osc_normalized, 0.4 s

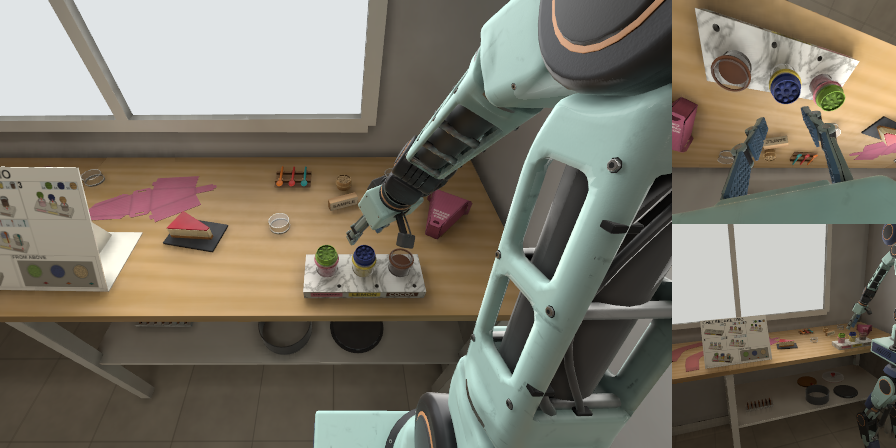R 466 66 997, 33 20 -92, -50 86 1, 61. Base. Camera -2 135 1535, 67 0 -74, 0 -100 0

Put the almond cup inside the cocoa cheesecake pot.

[0.592, 0.092, 0.007, -0.017, 0.047, -0.234, -0.04, 0.000, 0.000, 0.000]
